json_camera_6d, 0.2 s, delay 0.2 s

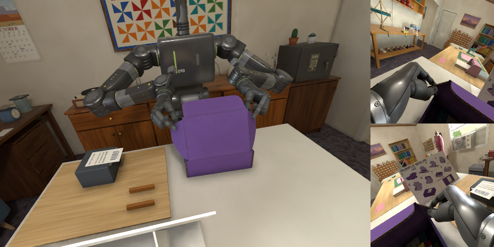R -34 9 570, 62 72 -31, -70 32 -64, 0, tips 14 42 124, 16 54 125, 6 44 68, -10 40 61, -21 40 55. L 230 -28 580, -36 86 -35, -82 -11 57, 0, tips 15 -39 124, 17 -51 125, 6 -43 69, -10 -40 61, -21 -40 56. Base. Camera 458, -10 -87 -49
{"right": {"position": [-0.034, 0.009, 0.570], "rotation": [0.360, -0.611, -0.704, -0.698, 0.324, -0.638], "gripper": 0.000, "thumb": [0.014, 0.042, 0.124], "index": [0.016, 0.054, 0.125], "middle": [0.006, 0.044, 0.068], "ring": [-0.010, 0.040, 0.061], "little": [-0.021, 0.040, 0.055]}, "left": {"position": [0.230, -0.028, 0.580], "rotation": [-0.453, -0.493, -0.742, -0.816, -0.106, 0.569], "gripper": 0.000, "thumb": [0.015, -0.039, 0.124], "index": [0.017, -0.051, 0.125], "middle": [0.006, -0.043, 0.069], "ring": [-0.010, -0.040, 0.061], "little": [-0.021, -0.040, 0.056]}, "base": [0.000, 0.000, 0.000]}

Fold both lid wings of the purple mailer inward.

{"right": {"position": [-0.032, 0.009, 0.568], "rotation": [0.358, -0.597, -0.718, -0.710, 0.326, -0.625], "gripper": 0.000, "thumb": [0.019, 0.071, 0.109], "index": [0.022, 0.026, 0.109], "middle": [0.006, 0.044, 0.064], "ring": [-0.010, 0.041, 0.057], "little": [-0.021, 0.041, 0.052]}, "left": {"position": [0.228, -0.027, 0.579], "rotation": [-0.443, -0.482, -0.756, -0.826, -0.107, 0.553], "gripper": 0.000, "thumb": [0.019, -0.067, 0.110], "index": [0.023, -0.022, 0.109], "middle": [0.006, -0.043, 0.064], "ring": [-0.010, -0.041, 0.057], "little": [-0.021, -0.041, 0.053]}, "base": [0.000, 0.000, 0.000]}
